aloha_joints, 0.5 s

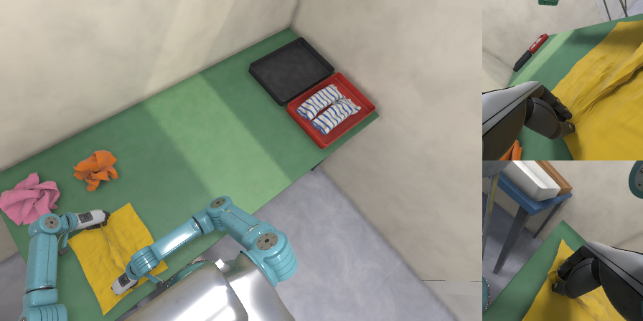R joints 44 6 -86 99 36 -57 4, 267 138 816, 0 0 -100, 10 100 0, 4, tips 14 33 125, 21 52 126, 4 53 125. L joints 54 18 -51 53 83 -73 -79, 518 111 816, 0 -1 -100, 10 100 -1, 6, tips 15 -30 125, 22 -49 125, 4 -52 126. Torso joints 347. Base. Camera 123 -76 1939, 23 -34 -91, -62 -77 13
[0.944, 0.309, -0.897, 0.925, 1.454, -1.266, -1.387, 0.06, 0.015, -0.030, 0.125, 0.022, -0.049, 0.125, 0.004, -0.052, 0.126, 0.769, 0.113, -1.495, 1.722, 0.637, -1.000, 0.072, 0.05, 0.014, 0.033, 0.125, 0.021, 0.052, 0.126, 0.004, 0.053, 0.125, 0.347, 0.000, 0.000, 0.000]

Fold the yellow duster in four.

[0.942, 0.303, -0.896, 0.907, 1.457, -1.263, -1.401, 0.00, 0.016, -0.043, 0.122, 0.020, -0.043, 0.123, 0.004, -0.049, 0.124, 0.768, 0.113, -1.497, 1.715, 0.639, -0.996, 0.069, 0.00, 0.016, 0.045, 0.122, 0.020, 0.044, 0.123, 0.004, 0.048, 0.124, 0.347, 0.000, 0.000, 0.000]
